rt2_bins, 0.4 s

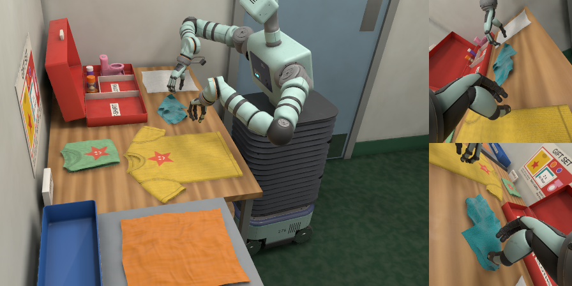R 481 -143 850, -1 -1 -100, 87 50 -1, 32, tips 12 17 104, 18 61 105, 3 62 105. L 478 133 852, -1 0 -100, -45 89 0, 14, tips 11 -25 104, 19 -52 107, 3 -53 105. Base. Camera 985 1469 1671, -34 -77 -55, -93 36 7

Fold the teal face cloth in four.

0 116 159 128 129 127 70 150 128 128 128 128 128 128 128 129 128 132 132 131 129 127 132 181 129 132 129 127 125 127 129 124 128 128 128 128
